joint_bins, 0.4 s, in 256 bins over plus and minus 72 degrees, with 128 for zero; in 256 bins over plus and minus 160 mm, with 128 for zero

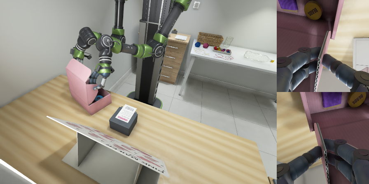R joints -2 2 113 -38 -97 -69, 561 -275 182, 54 1 -84, 27 95 18, 0, tips 0 -7 144, 12 6 146, -12 6 146. L joints -34 21 87 -37 -91 -67, 624 -70 182, 44 -31 -84, 31 93 -19, 0, tips 0 5 144, 12 -7 146, -12 -9 146. Torso joints 656. Base. Camera 1031 346 619, -72 -28 -64, -41 91 7

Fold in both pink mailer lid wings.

122 111 131 117 152 154 0 128 128 128 128 128 128 128 128 128 124 111 137 117 148 150 0 128 128 128 128 128 128 128 128 128 128 128 128 128
